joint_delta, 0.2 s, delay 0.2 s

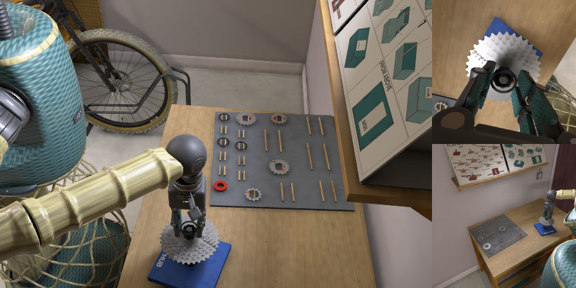R joints 131 65 54 120 105 84 -48, 611 -343 172, 0 0 -100, -99 -12 0, 38. Torso joints 611. Camera 766 -997 1044, -10 73 -67, 99 15 1

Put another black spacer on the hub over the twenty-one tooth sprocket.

R496501497501496495501490
